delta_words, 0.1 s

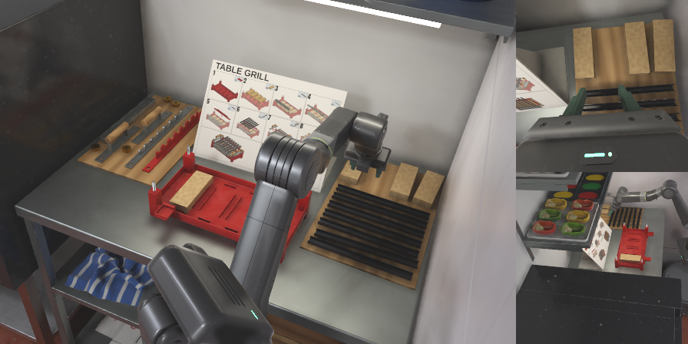R 353 868 1119, 20 87 45, 91 1 -41, 60. Base. Camera 982, 4 62 78, 100 -6 0

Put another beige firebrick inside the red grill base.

R right 53 down 1 away 9 tipaway 0
